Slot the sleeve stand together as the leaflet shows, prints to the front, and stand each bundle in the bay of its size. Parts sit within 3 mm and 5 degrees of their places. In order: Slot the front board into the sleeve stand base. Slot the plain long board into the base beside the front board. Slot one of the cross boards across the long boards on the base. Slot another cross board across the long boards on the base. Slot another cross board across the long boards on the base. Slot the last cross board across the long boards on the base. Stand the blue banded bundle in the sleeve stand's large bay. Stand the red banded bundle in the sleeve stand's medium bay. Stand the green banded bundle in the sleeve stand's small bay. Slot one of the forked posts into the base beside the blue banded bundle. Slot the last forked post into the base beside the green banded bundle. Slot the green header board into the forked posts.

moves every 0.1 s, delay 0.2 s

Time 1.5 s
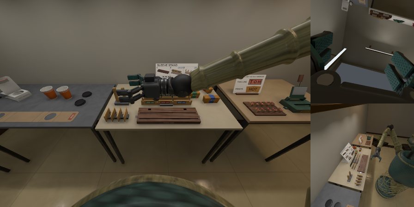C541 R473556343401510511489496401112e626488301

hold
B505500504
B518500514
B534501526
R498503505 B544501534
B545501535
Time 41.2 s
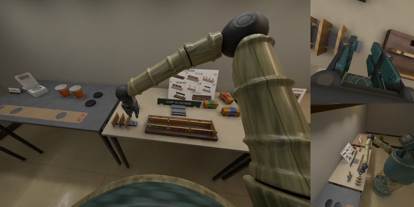C541 R468628375503595530599501487032e566513345

R483500503
R492499501
hold
R500500500
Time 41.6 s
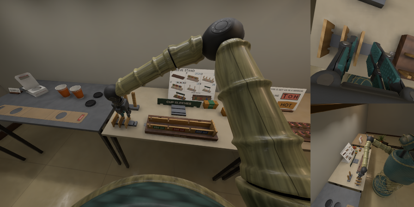C541 R453629377504595530599500487032e555516346

hold
R500503500
R501512500
R501522501500499499500
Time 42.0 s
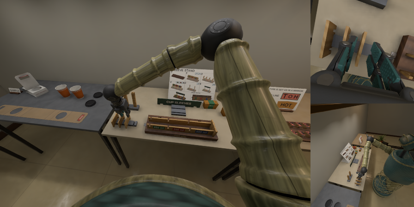C541 R452629377504595531599500487032e555516346

R500528501
R499527500
R500520499
R500513500
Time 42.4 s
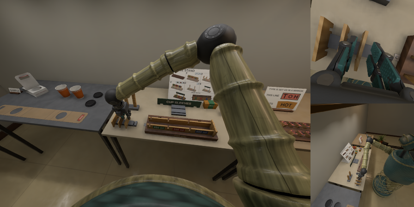C541 R453637377504595531599499488032e552520348

R500506500
hold
hold
R500499500500500500468
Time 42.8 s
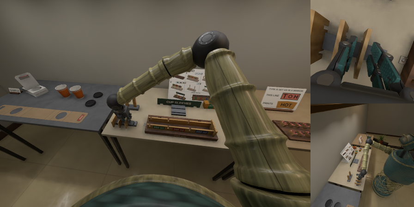C541 R452644377504595531599500488032e550523350

hold
R500500500
hold
hold
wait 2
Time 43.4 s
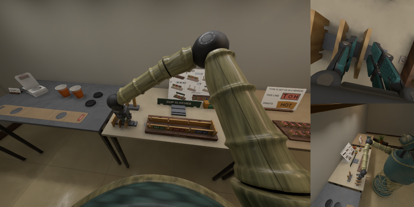C541 R453644377504595531599500488032e551523350

hold
R500497500
R500489500
R500479500
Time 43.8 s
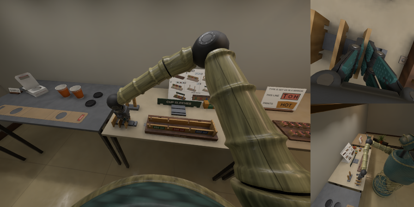C541 R453644377504595531599500488007e551523350

R500474500
R500474500
R500475500
R501475500
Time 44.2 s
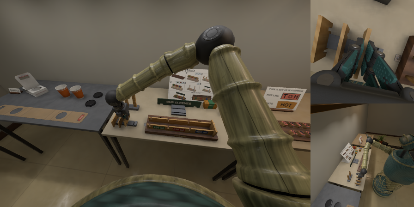C541 R452636377504595531599500488007e553519348

R505475499
R512477498
R524484497
R534491494
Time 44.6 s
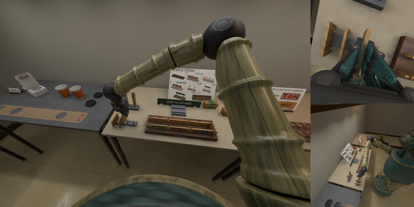C541 R453625377504595531599500488007e557514345

R542494494
R546497493
R549499493
R551500492
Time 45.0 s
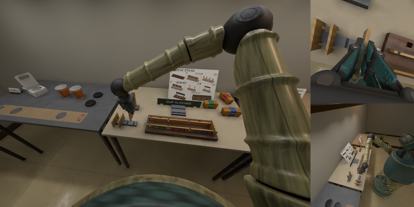C541 R465620375504595531599500488007e570509342

R552499492
R552500492
R552500492
R551500493
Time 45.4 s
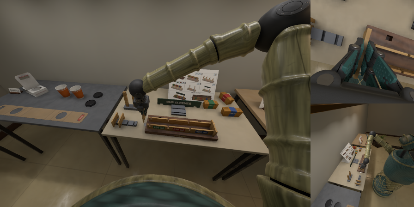C541 R489620372504595531599500488007e591506337

R552500492
R552500492
R551499492
R551499492e550509471
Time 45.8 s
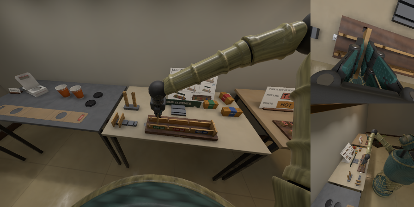C541 R512620368504595531599500488007e612506328

R551500493500500500500e551511468
R552500493e548511465
R551501492
R547502493
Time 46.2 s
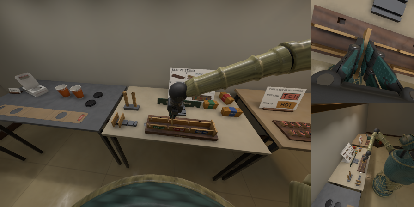C541 R535620365503595531599501488007e634509314

R542504494
R535506495
R523508497
R512508498
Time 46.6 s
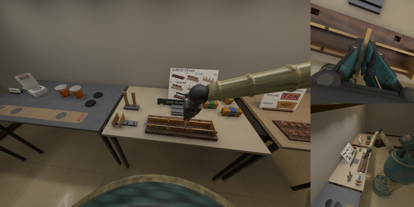C541 R556621362503595531599501488007e653515299

R503505500
hold
hold
R500500500
